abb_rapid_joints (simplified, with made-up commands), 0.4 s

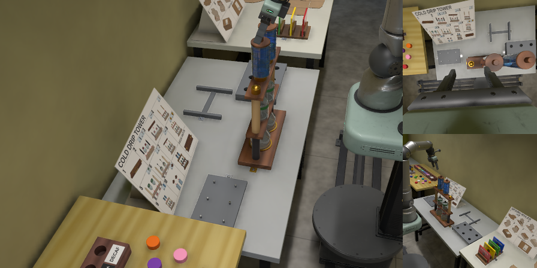R joints -28 -5 6 99 -11 70 37, 419 211 553, 34 0 -94, 0 -100 0, 68. Torso joints 538. Camera 178 1348 1217, 28 -69 -67, -95 -30 -8
MoveAbsJ [-28.0,-4.6,6.4,98.5,-11.4,69.8,36.7], v10, fine, tool0;
g_MoveTo 67.6;
Set_torso [538.0];

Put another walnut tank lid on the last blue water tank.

MoveAbsJ [-30.2,-2.2,9.7,96.1,-13.1,71.1,42.5], v100, fine, tool0;
g_MoveTo 90.3;
